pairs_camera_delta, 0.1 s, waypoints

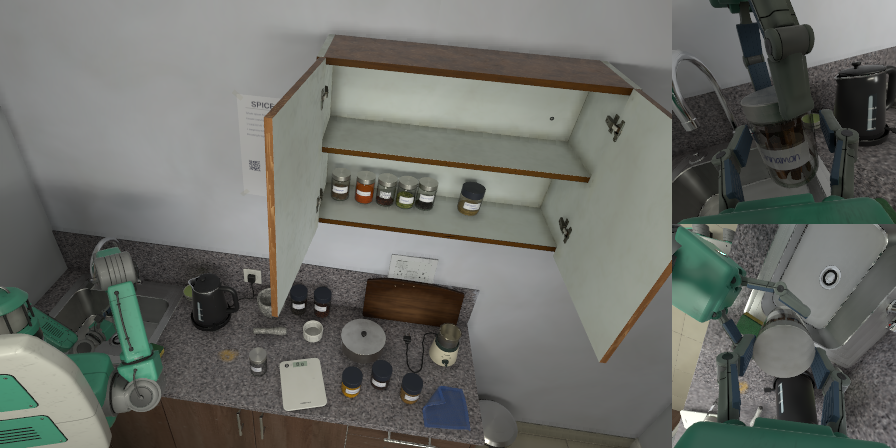R -849 302 1712, -6 80 60, -17 -60 78, 67. L -853 338 1731, 29 -56 77, 95 22 -20, 80. Base. Camera 2448, 6 -80 -60

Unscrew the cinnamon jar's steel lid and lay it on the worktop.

R: position x=+1 y=-1 z=+0 rotation rx=-0.8 ry=+14.9 rz=+11.1 grip=-16 | L: position x=+3 y=-7 z=+9 rotation rx=+0.1 ry=+0.0 rz=+0.1 | base forward=+0 left=+0 turn_left=+0.0
